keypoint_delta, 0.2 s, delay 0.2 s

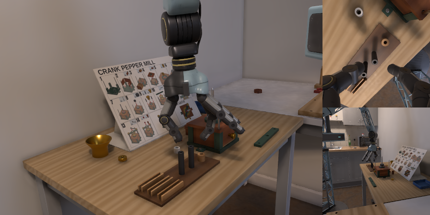R 64 283 709, 6 100 -1, 99 -6 -8, 46, tips 0 -36 176, 30 124 157, 0 33 178, -30 124 157. Base. Camera 1212, -2 28 96, 100 6 0

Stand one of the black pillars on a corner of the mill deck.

R499514500508500499493501501t500504500i500500500m500496500r500500500 B500500500
